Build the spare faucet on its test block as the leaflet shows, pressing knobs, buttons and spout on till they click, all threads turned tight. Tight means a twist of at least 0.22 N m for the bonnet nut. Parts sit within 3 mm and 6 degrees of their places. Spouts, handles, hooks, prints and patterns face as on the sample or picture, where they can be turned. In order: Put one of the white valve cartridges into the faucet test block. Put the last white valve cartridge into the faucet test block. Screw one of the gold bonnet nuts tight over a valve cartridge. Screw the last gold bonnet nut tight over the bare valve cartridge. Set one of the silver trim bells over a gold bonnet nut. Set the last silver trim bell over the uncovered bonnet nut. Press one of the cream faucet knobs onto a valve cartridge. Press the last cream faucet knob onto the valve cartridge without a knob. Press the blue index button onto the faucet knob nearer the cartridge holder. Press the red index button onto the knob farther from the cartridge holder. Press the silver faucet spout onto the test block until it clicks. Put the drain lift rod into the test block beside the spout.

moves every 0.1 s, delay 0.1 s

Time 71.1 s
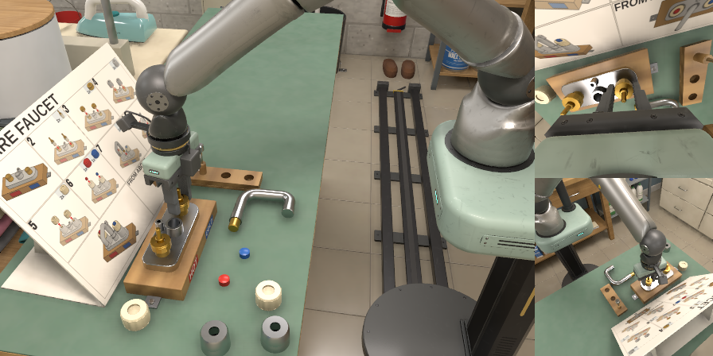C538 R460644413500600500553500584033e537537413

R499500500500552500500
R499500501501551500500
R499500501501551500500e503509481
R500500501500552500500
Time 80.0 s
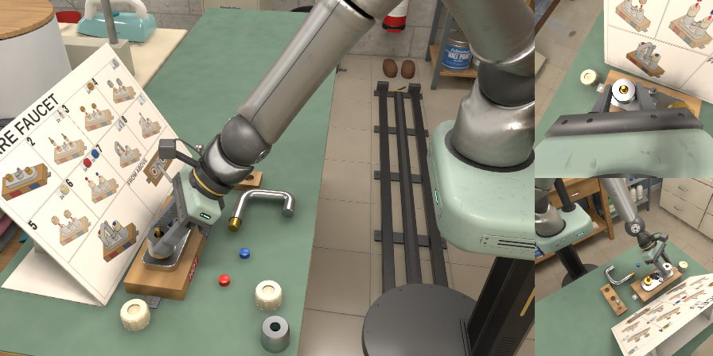C538 R454642387434573483475500597043e550530401

hold
hold
R500501500500500499510
R500501500500500499507
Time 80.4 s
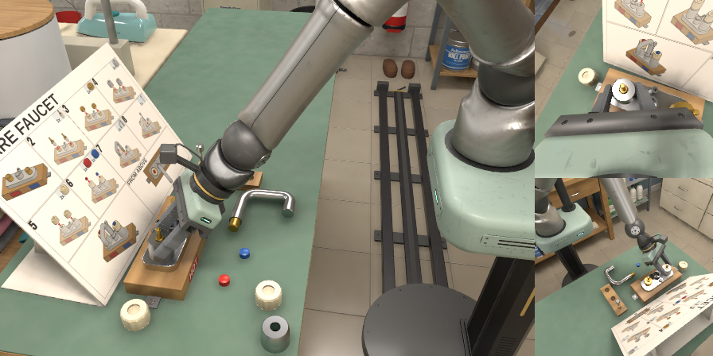C538 R454643387434573483475500597043e550530402

R500501500
hold
R500495500
R500486500
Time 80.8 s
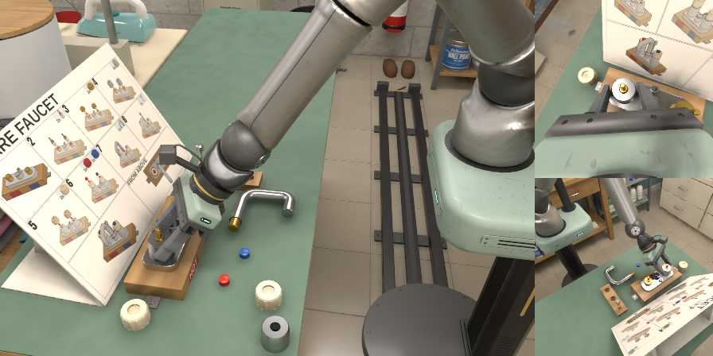C538 R454643387435574483475500597050e550529402

R505478498500499500500
R512472494500498500500
R524476487500495500507
R537488480501492499500
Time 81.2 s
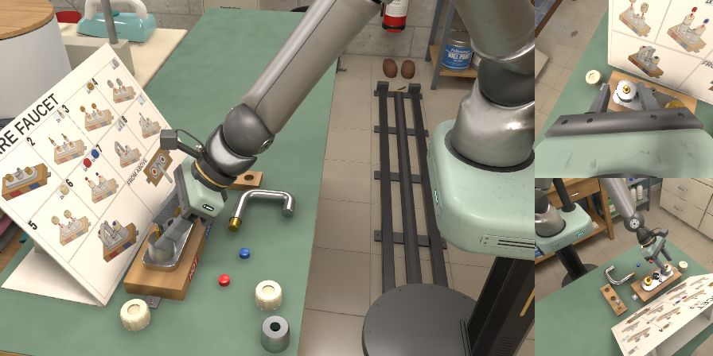C538 R457633385435574481472500596050e557521407

R545500476501490499500
R548505475500490499500e526492487
R548507475500489499500
R547508475501488499500
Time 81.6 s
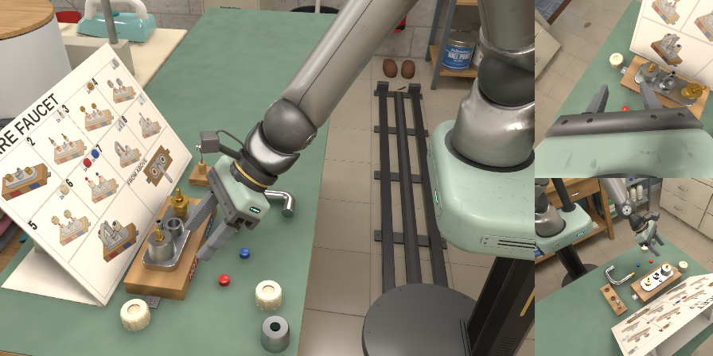C538 R477632374440575472458500591057e568517402

R547510476501489499500
R546511475500489499500
R542515475500490499500
R535522477500491499500
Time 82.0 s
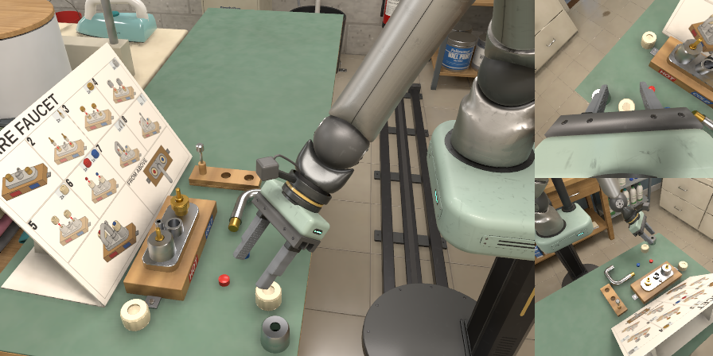C538 R497637363446575463443500582057e575516397

R524524481500493499500
R511521488500495500500
R502514494e497511486
R500506498e499505494
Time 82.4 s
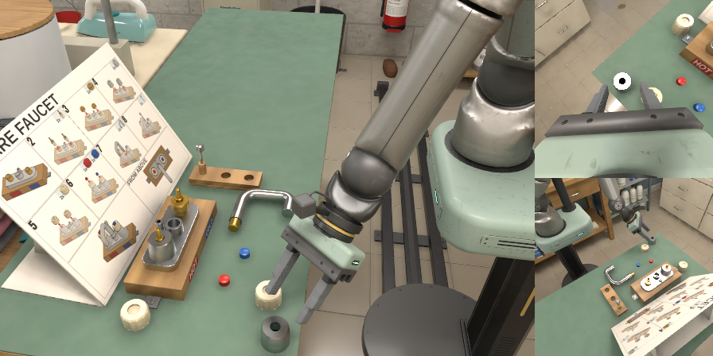C538 R506646356450576458436500577057e575521389

R500501500e500501499
Re500499501
hold
R498502498
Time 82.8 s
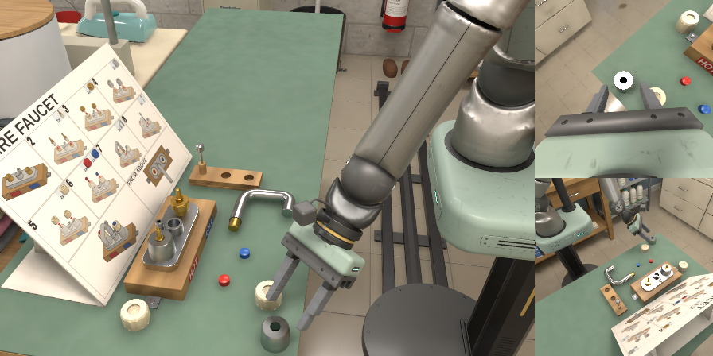C538 R506647356450576458436500577057e575522389

R495507496
R492511494
R490514492
R491513493
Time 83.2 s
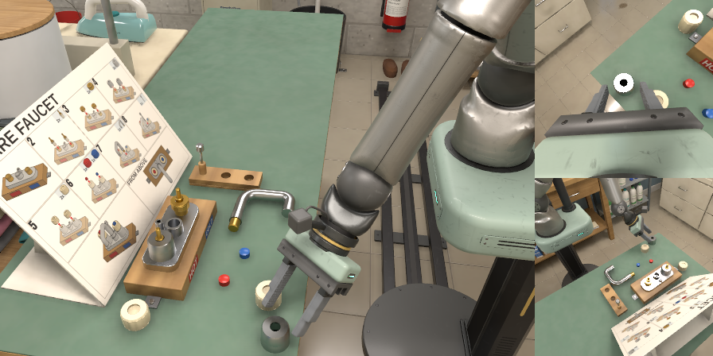C538 R503650354450576458436500577057e572526386

R494510495
R497505497
hold
hold
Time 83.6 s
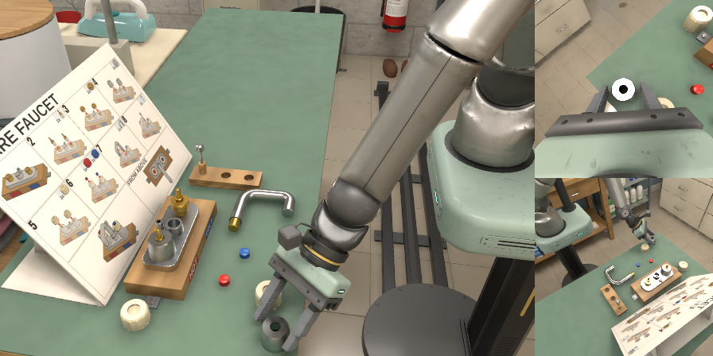C538 R501654352450576458436500577057e570529384

R500500500501500500460
R500500500501500500460
R500500500500500500460
R500500500500500500490
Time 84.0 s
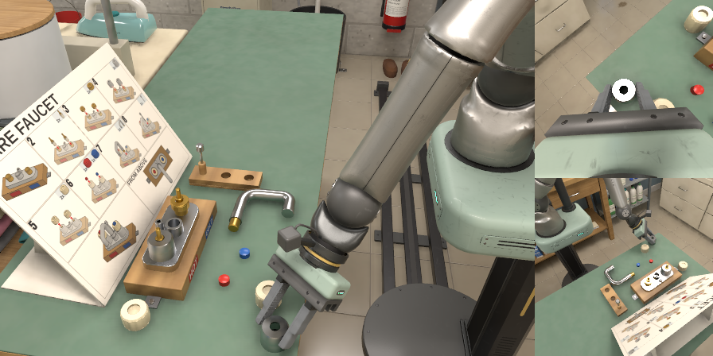C538 R501654352450576459436500577043e570529384

R500499500500500500490
R500491500500500500490
R499482502
R494471509500502500500e506479522
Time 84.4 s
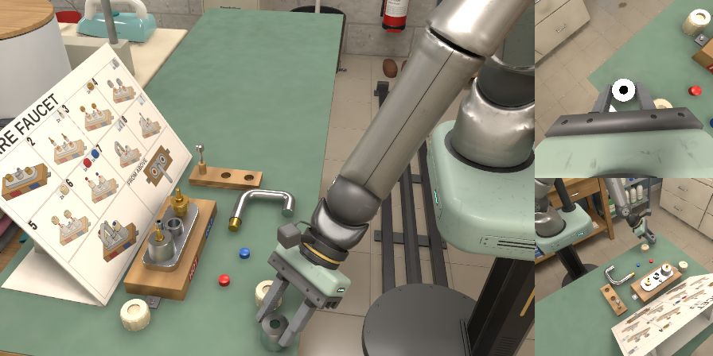C538 R501651352450576459436499577043e570527385

R488464516500503500500e505475530
R481466526500504499500e498477536
R475472534500504499500
R471479538499504500500
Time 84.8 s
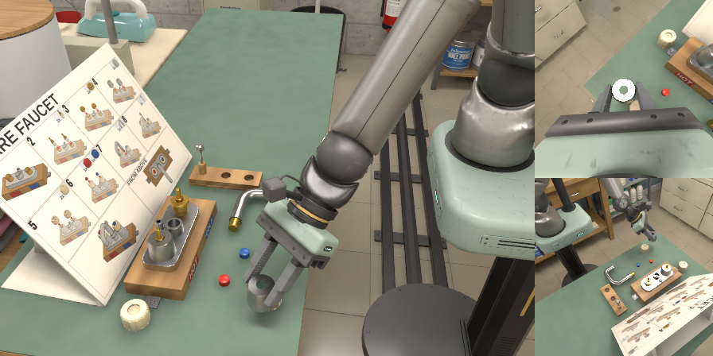C538 R493636363448577462440500580043e571516401

R470484540499505501500
R470488541500505500500
R469489541501505500500
R469489542500505500500
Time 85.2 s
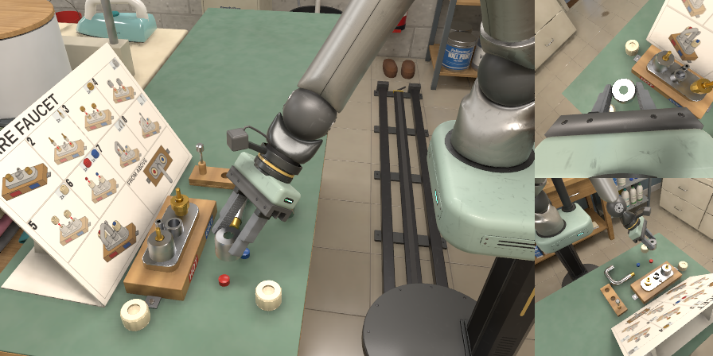C538 R480630381445576465446500584043e564513416

R470489541500505500500
R470490542500504500500e487500531
R470491541500504500500e487502530
R471494539500504500500e487504527
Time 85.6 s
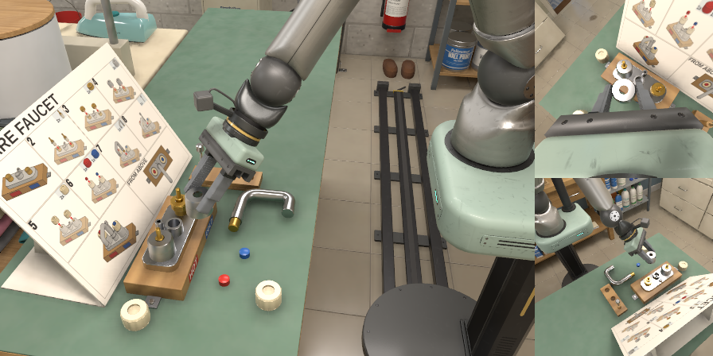C538 R468626397443576469452500587043e560513427

R473497536500503500500
R481503525500502500500
R490508515
R496505506500501501500
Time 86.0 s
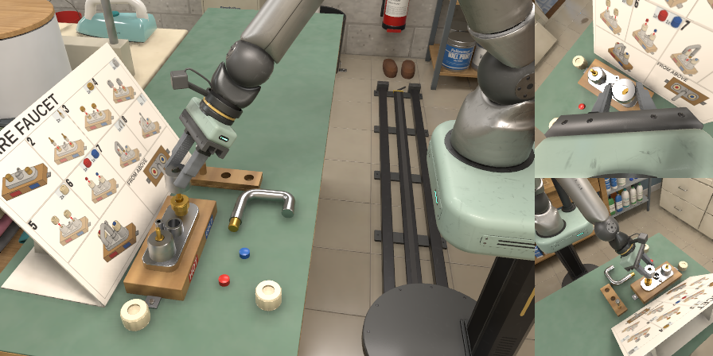C538 R458627411442576471455500589043e553516436

hold
R500500499
hold
R500502500
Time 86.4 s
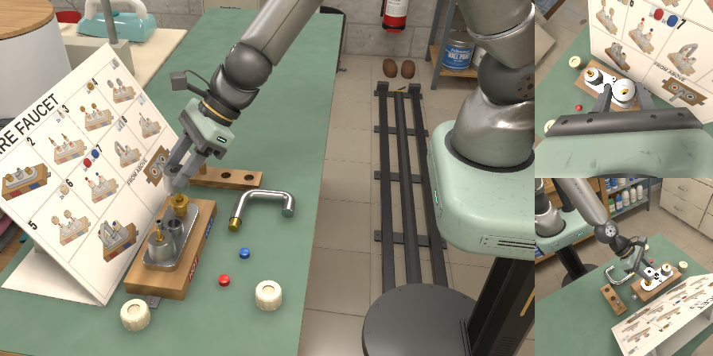C538 R458627412441576471456500590043e553516436

R501506500
R500512500
R500516500
R500518500
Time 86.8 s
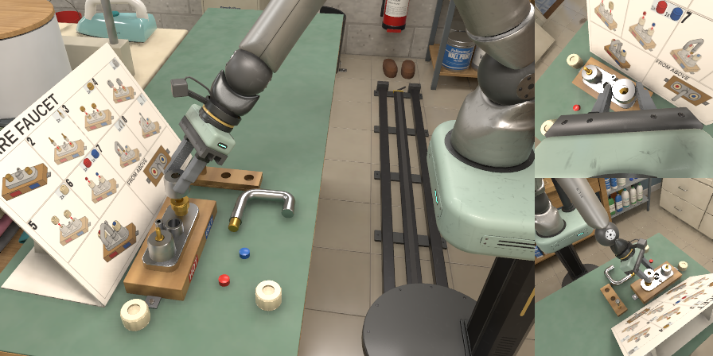C538 R458632412441576471456500590043e551518434

R500516500
R500511500
R500511500
R500514500
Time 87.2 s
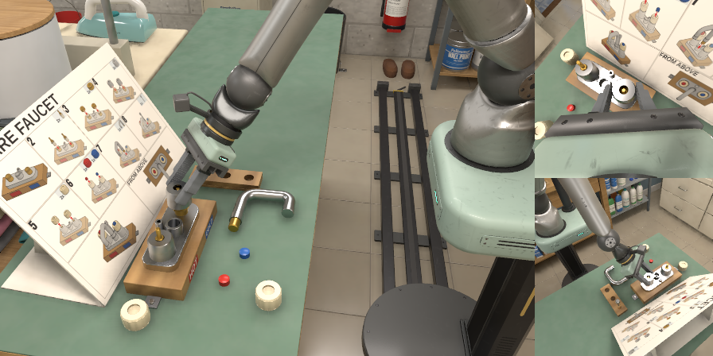C538 R458638412441576471456500590043e547521431

R500515500
R500512500
R500507501
hold
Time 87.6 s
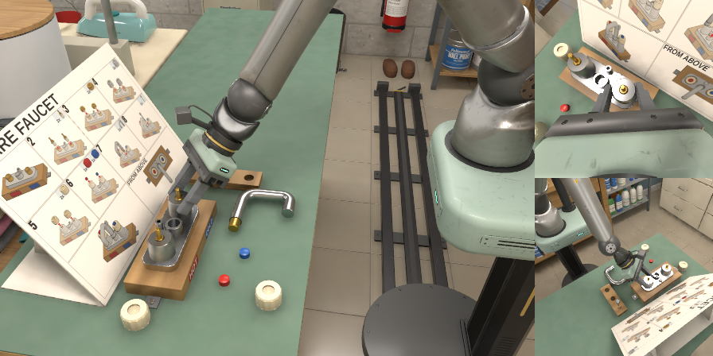C538 R458643412441576471456500590043e544524428

hold
R500501500501500499510
R500501500501500499508
hold
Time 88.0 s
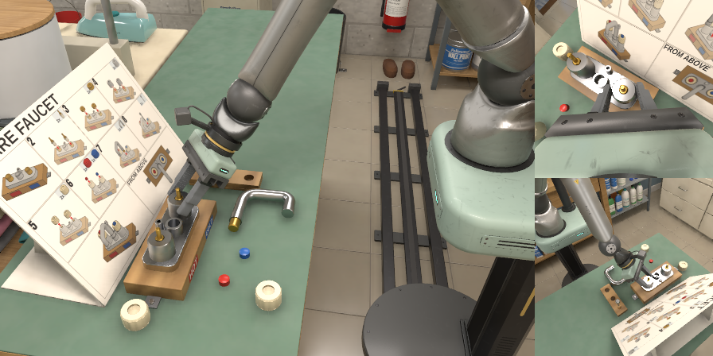C538 R458643412442576472456500590050e544524428

hold
R500495500
R500488500
R503477499
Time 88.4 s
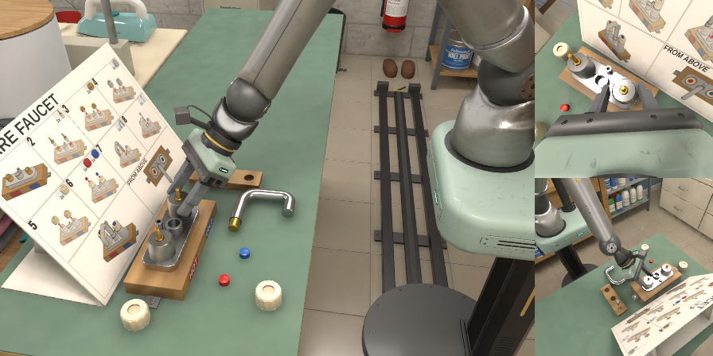C538 R458641412442576472456499590050e545524429

R507467496
R517468490499500500506
R531482482499499500500
R541494475
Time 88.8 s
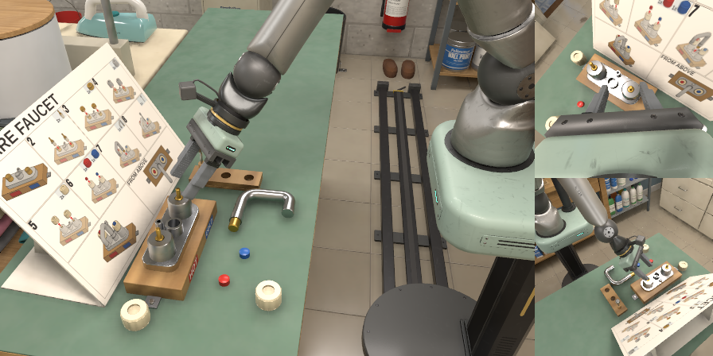C538 R466629407442576471456500590056e556514432

R544498474e530487471
R544499475
R544500474500499500500
R544501475
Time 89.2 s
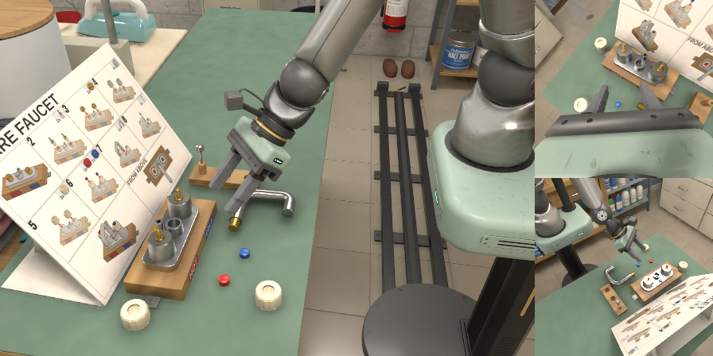C538 R485628396442576470455500589056e569509421

R544501475
R543500474500499500500
R543501474
R536510474
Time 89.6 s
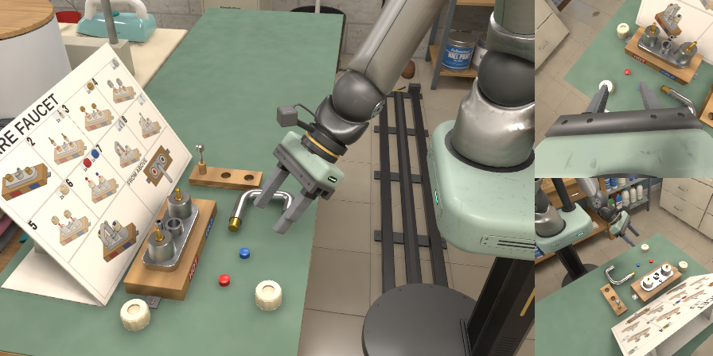C538 R504628384442576470454500589056e582506414

R521524475500499500500
R503534479
R490538485e477529458
R487533490e477528466
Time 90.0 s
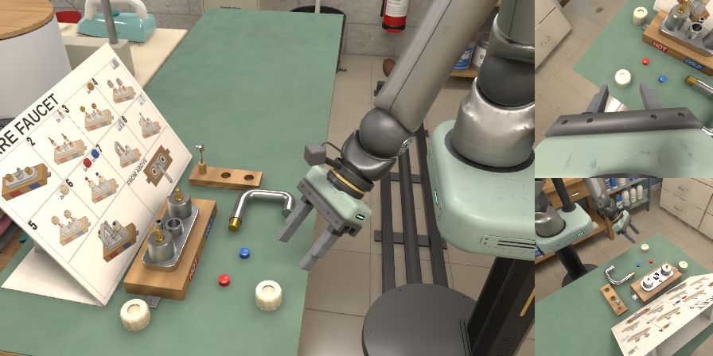C538 R507642375442576469453500588056e578514398

R489524494e482520479
R494513497e489512490
R498505499e495505496
Re499501499
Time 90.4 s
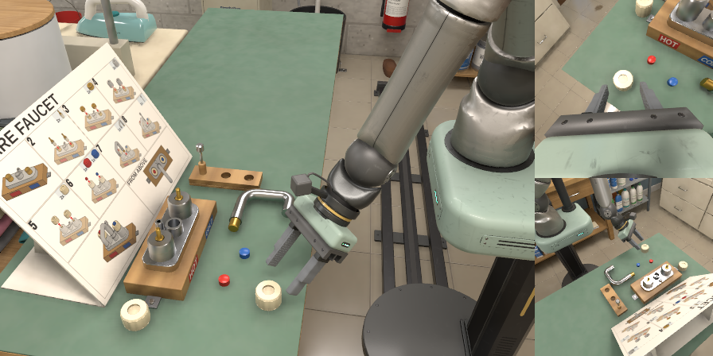C538 R504649373443576469453500588056e573520392

R500500500
hold
R498503498
R494507496
R491512495
